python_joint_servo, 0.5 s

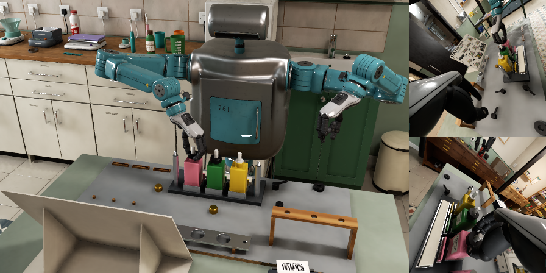R joints 119 41 -103 112 95 -50 14, 484 -76 155, -2 -2 -100, 52 85 -3, 28, tips 15 25 124, 24 68 126, 6 68 125. L joints 99 76 -59 107 106 -82 -10, 465 330 254, 0 0 -100, -71 71 0, 11, tips 15 -28 124, 15 -65 126, 6 -43 74. Torso joints 243. Base. Camera 1622 247 834, -86 -21 -46, -24 97 0
right.servo_j([2.082, 0.716, -1.799, 1.958, 1.664, -0.866, 0.236])
right.gripper.move(0.028)
right.move_thumb(0.015, 0.025, 0.124)
right.move_index(0.024, 0.068, 0.126)
right.move_middle(0.006, 0.068, 0.125)
left.servo_j([1.728, 1.322, -1.030, 1.874, 1.851, -1.426, -0.174])
left.gripper.move(0.011)
left.move_thumb(0.015, -0.028, 0.124)
left.move_index(0.015, -0.065, 0.126)
left.move_middle(0.006, -0.043, 0.074)
torso.move(0.243)
base.move(0.000, 0.000, 0.000)

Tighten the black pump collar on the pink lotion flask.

right.servo_j([2.260, 0.498, -1.930, 2.103, 1.268, -1.234, 1.612])
right.gripper.move(0.013)
right.move_thumb(0.017, 0.042, 0.120)
right.move_index(0.023, 0.059, 0.123)
right.move_middle(0.005, 0.058, 0.122)
left.servo_j([1.730, 1.323, -1.029, 1.874, 1.852, -1.428, -0.174])
left.gripper.move(0.010)
left.move_thumb(0.015, -0.029, 0.124)
left.move_middle(0.006, -0.044, 0.074)
torso.move(0.242)
